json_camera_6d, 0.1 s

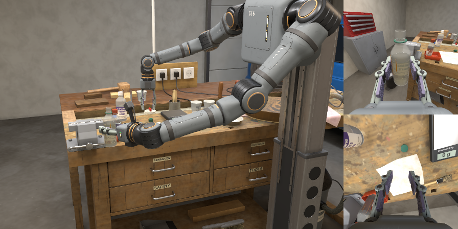R -122 -43 1719, 0 96 27, 100 -1 6, 42. L -218 47 1156, -70 -7 71, 71 -21 67, 42. Camera 571, 0 -96 -30
{"right": {"position": [-0.122, -0.043, 1.719], "rotation": [-0.057, -0.274, 0.960, 0.998, -0.015, 0.055], "gripper": 0.042}, "left": {"position": [-0.218, 0.047, 1.156], "rotation": [-0.104, -0.974, -0.202, 0.709, -0.215, 0.672], "gripper": 0.042}}

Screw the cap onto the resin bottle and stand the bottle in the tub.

{"right": {"position": [-0.115, -0.037, 1.771], "rotation": [-0.040, -0.290, 0.956, 0.999, -0.012, 0.038], "gripper": 0.042}, "left": {"position": [-0.218, 0.047, 1.156], "rotation": [-0.102, -0.974, -0.202, 0.709, -0.214, 0.672], "gripper": 0.034}}
